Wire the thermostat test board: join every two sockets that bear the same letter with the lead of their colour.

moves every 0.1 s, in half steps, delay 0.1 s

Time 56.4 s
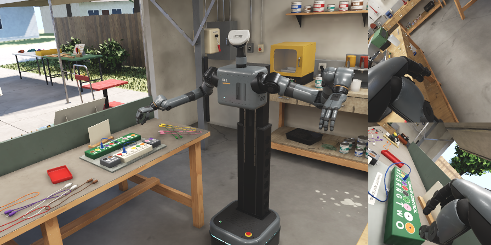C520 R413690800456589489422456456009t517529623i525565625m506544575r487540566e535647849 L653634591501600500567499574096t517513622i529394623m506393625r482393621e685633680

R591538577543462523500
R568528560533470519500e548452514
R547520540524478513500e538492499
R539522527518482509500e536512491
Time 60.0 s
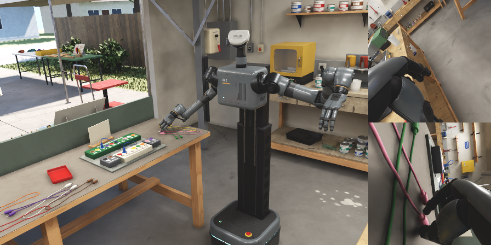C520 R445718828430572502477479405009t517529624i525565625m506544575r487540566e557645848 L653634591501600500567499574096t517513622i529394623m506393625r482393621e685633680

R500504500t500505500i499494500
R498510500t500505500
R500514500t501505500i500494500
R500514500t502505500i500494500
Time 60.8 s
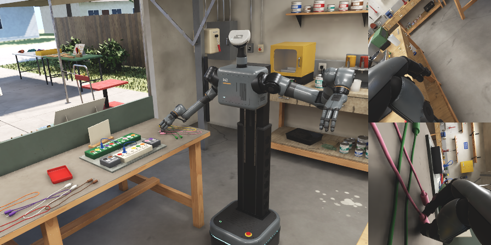C520 R445718828430571501477478405002t516533624i525559626m506544575r487540566e557646848 L654634590501600500567499574096t517513622i529394623m506393625r482393621e685633680

R496500506496504500500t503517494m500500497r500500497
R490476510486510504500m500500497r500500497
R480434511476516509500m500500497r500500497
R474396511466522513500t505510497i499486495m500500497r500500497
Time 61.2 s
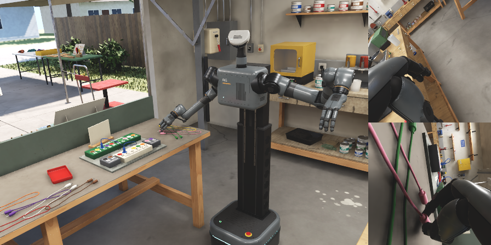C520 R444716829429570500474474407000t514536623i524558625m506544571r487540562e558646847 L654634591501600500567499574096t517513622i529394623m506393625r482393621e685633680

R474378513461522517500t504506499i499491497m500500497r500500497
R475372515461516519500t504508498i499489496m500500497
R477372515463512519500t504511497i499488495m500500497r500501498
R480372513465508517500t504514496i499486495m500500497
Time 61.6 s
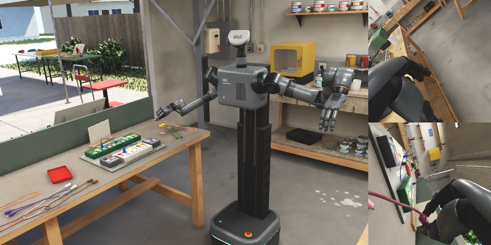C520 R438692832421561493466447422001t515534623i524558625m506544567r487540559e564646846 L654634591501600500567499574096t517513622i529394623m506393625r482393621e685633680

R492372508469504517500t504515495i499485494r500501499e518506489
R510372498473500517500t505517494i499483493m500501498r500501499e525522475
R526372491475496515500t505518494i499482492r500501499e527534465
R534372487477494515500r500501499e523530467
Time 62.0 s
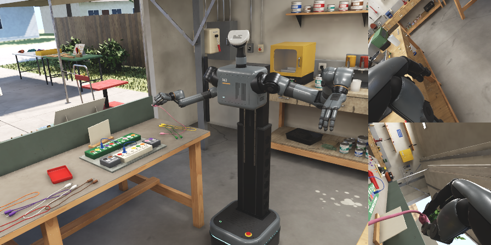C520 R437664833414549483471427438000t514534623i524558625m506544564r487541557e568647843 L653633591501600500567499574096t517513622i529394623m506393625r482393621e685633680

R543378485480492513500r500501499e527510477
R551384482484490513500e534490487
R561388478488490514500e537494481
R569390474490488514500e527518467
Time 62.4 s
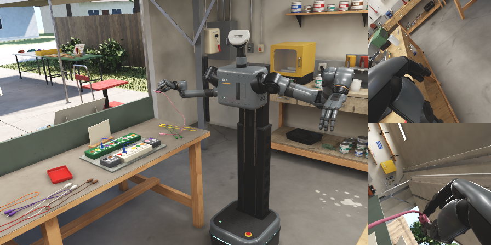C520 R446637829411537472482417448000t514535623i524557625m506545564r486543556e574649838 L653634591501600500567499574096t517513622i529394623m506393625r482393621e685633680

R571394472492486514500e513538458
R571396470494486514500e497548458
R571398472491482518500e487542470
R571400476489474522500e480526489
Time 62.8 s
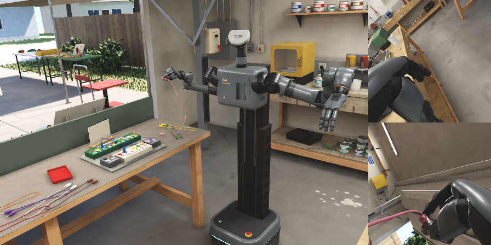C520 R461613823411527462494413452000t514535623i524557625m506545564r486543556e578655831 L654634591501600500567499574096t517513622i529394623m506393625r482393621e685633680

R571400476489466528500
R571398474489462532500
R567396476489462534500
R559392478489464534500
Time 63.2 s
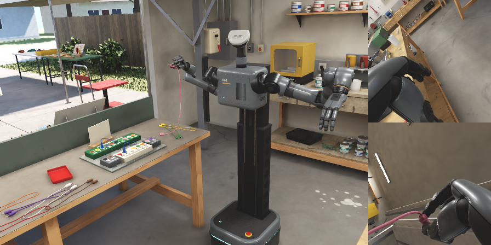C520 R477591817419508442520411460000t514535623i524557625m506545564r486543556e573659831 L654634591501600500567499574096t517513622i529394623m506393625r482393621e685633680

R545394484489470532500
R526404489491476528500
R514422494491484522500
R508440496493490516500
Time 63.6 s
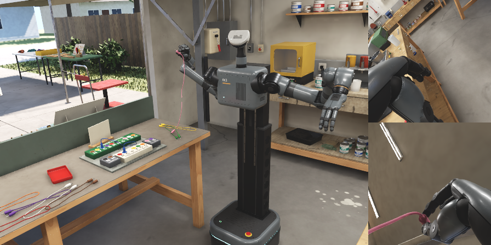C520 R487569812434487426547416472000t514535623i524557625m506545564r486543556e560658838 L654634591501600500567499574096t517513622i529394623m506393625r482393621e685633680

R506460498496494510500
R502482498
hold
hold
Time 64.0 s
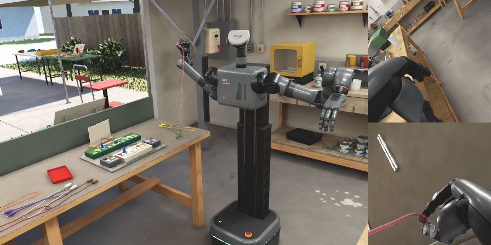C520 R489560812439480423555419478000t514535623i524557625m506545564r486543556e552656842 L653634591501600500567499574096t517513622i529394623m506393625r482393621e685633680

hold
hold
hold
hold
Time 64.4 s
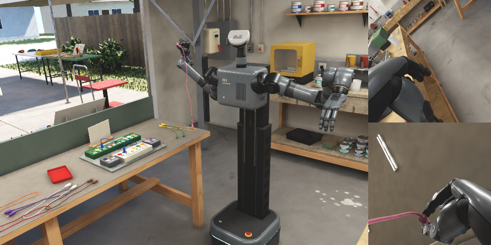C520 R489560812439480423555419478000t514535623i524557625m506545564r486543556e552656842 L653634591501600500567499574096t517513622i529394623m506393625r482393621e685633680

R486510506496502488500t507517494
R470524507495504474500
R458552493501500458500
R451580474508492444500e552478500
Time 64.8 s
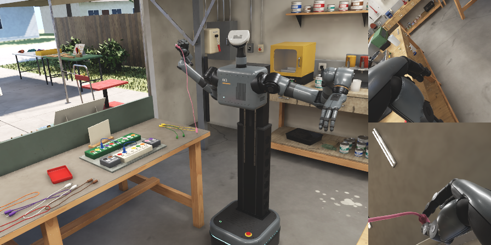C520 R486562813437484424547414479000t515534623i524557625m506545564r486543556e556656841 L653634591501600500567499574096t517513622i529394623m506393625r482393621e685633680

R447594464512490438500t506516495i499484493e530488499
R445596460514488436500t506518494i499482492e510492502
R443598460514486436500e492492508
R439596460514482436500e475488517
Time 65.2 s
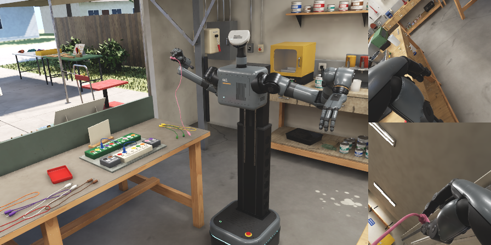C520 R475582805442516420509404474000t515534623i524557625m506545564r486543556e562653841 L654634591501600500567499574096t517513622i529394623m506393625r482393621e685633680

R435592460510478438500e457486525
R431588458508476438500e443482528
R429588458506474440500e439468534
R427592457508476440500e433458534
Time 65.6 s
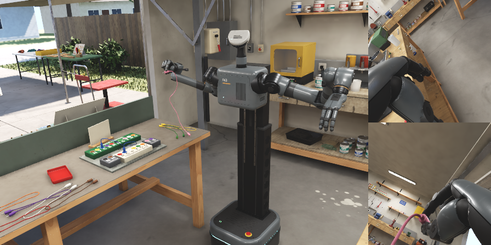C520 R462603797470542415470411466000t515534623i524557625m506545564r486543556e554651846 L654634591501600500567499574096t517513622i529394623m506393625r482393621e685633680

R427596456512480440500e423466525
R428598454518482441500e415462521
R428600454522484443500e409450519
R429602456524486445500
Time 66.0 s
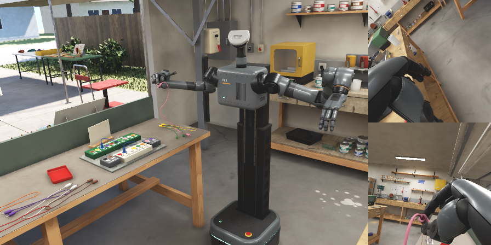C520 R448624787506554416442434453000t515534623i524557625m506545564r486543556e538643851 L654634591501600500567499574096t517513622i529394623m506393625r482393621e685633680

R431602456528492451500
R433604456534496455500
R437604456539498461500
R439606458541500465500
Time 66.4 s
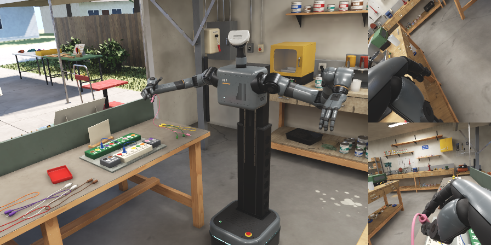C520 R434646778535561429427470438000t515534623i524557625m506545564r486543556e517631852 L653634591501600500567499574096t517513622i529394623m506393625r482393621e685633680

R439608460539504471500
R441610464535508475500
R447610468529512483500
R455610474520512489500
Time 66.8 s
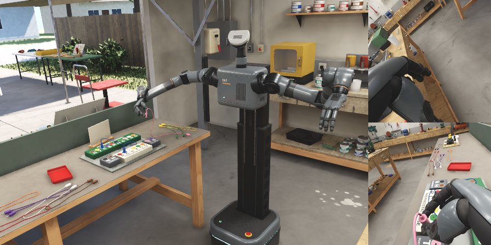C520 R423671769551567446424506436000t515534623i524557625m506545564r486543556e496623842 L653634591501600500567499574096t517513622i529394623m506393625r482393621e685633680

R471602483512510494500
R484588489506506498500
R494570496
R498548498
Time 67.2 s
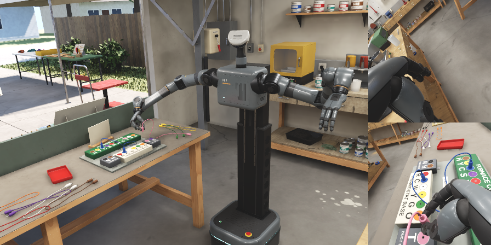C520 R416693766553569450421518442000t515534623i524557625m506545564r486543556e488631833 L653634591501600500567499574096t517513622i529394623m506393625r482393621e685633680

R500526498502500502500t506515495i499485494
Rt505509497i499490496
R500500500t504508498i499492497
hold
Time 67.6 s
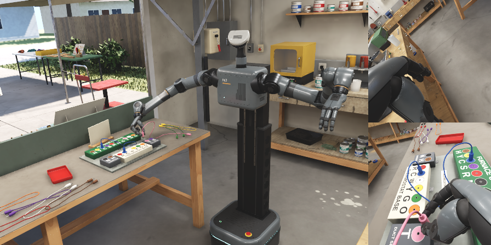C520 R416700765552569450421518442001t516534623i524558625m506545564r486543556e488635831 L653634591501600500567499574096t517513622i529394623m506393625r482393621e685633680

hold
hold
hold
hold
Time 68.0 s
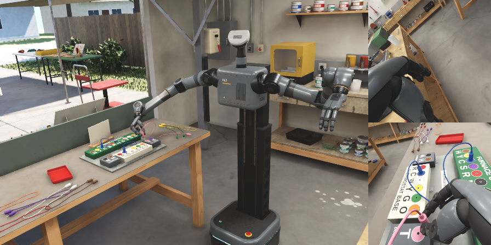C520 R416700765552569450421518442002t516533623i524558625m506545564r486543556e488635831 L653634591501600500567499574096t517513622i529394623m506393625r482393621e685633680

hold
hold
hold
R504500498
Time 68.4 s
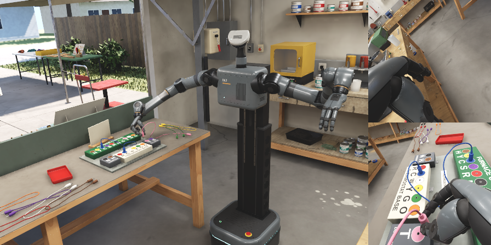C520 R416700765552569450421518442002t516533623i524558625m506545564r486543556e488635831 L653634591501600500567499574096t517513622i529394623m506393625r482393621e685633680

R508502498
R510504496
R510502496498500500500
R508502496
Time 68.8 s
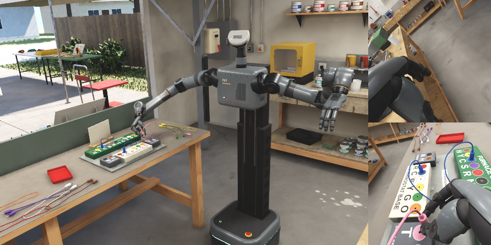C520 R417700765552570450420518442002t516533623i524558625m506545564r486543556e488635832 L653634591501600500567499574096t517513622i529394623m506393625r482393621e685633680

R508504496
R510504496
R510504496500500502500
R508502496
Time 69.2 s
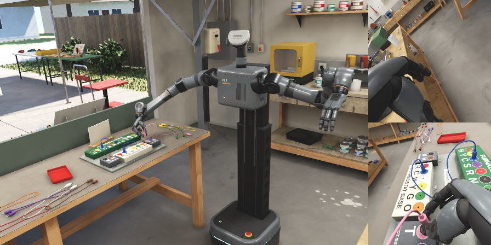C520 R419701764552569450421518442002t516533623i524558625m506545564r486543556e489635833 L653634591501600500567499574096t517513622i529394623m506393625r482393621e685633680

R510504496498500500500
R508504496t501509497i499492497
R508504496
R504506498
